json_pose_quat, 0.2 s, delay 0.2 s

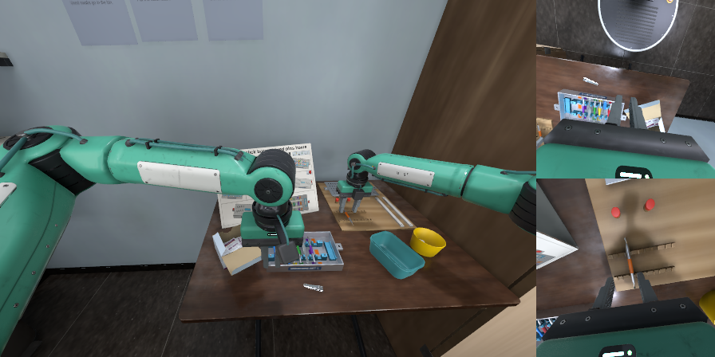R 685 -343 835, 0 0 -100, -2 -100 0, 42. L 388 -22 952, 0 0 -100, 1 100 0, 14. Base. Camera 146 -5 1298, 86 -3 -50, -4 -100 0
{"right": {"position": [0.685, -0.343, 0.835], "rotation": [0.002, -1.000, 0.009, 0.001], "gripper": 0.042}, "left": {"position": [0.388, -0.022, 0.952], "rotation": [0.001, 0.007, 1.000, -0.002], "gripper": 0.014}, "base": [0.000, 0.000, 0.000]}

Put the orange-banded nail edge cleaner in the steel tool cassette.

{"right": {"position": [0.696, -0.356, 0.835], "rotation": [-0.002, -1.000, 0.005, -0.003]}}
